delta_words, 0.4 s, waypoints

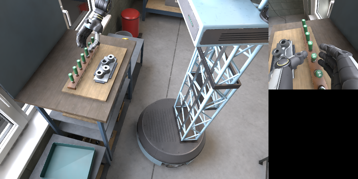R -290 795 910, -40 65 -64, -85 0 53, 36, tips 0 -31 176, 30 28 178, 0 28 178, -30 28 178. Base. Camera 1771, 1 81 59, 100 -2 0

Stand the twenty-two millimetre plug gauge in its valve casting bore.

R right 1 down 21 tipaway 0 open 1t500501500i500500500m500500500r500500500
